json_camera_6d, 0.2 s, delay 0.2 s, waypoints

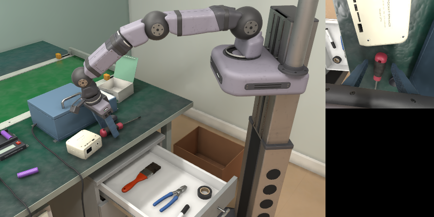R -212 84 1271, 23 70 68, -70 -37 61, 70. Camera 1512, 0 -85 -52
{"arm": {"position": [-0.212, 0.084, 1.271], "rotation": [-0.682, 0.612, -0.400, -0.696, -0.373, 0.614], "gripper": 0.070}}

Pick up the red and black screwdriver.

{"arm": {"position": [-0.212, 0.084, 1.270], "rotation": [-0.683, 0.607, -0.407, -0.697, -0.373, 0.613], "gripper": 0.000}}
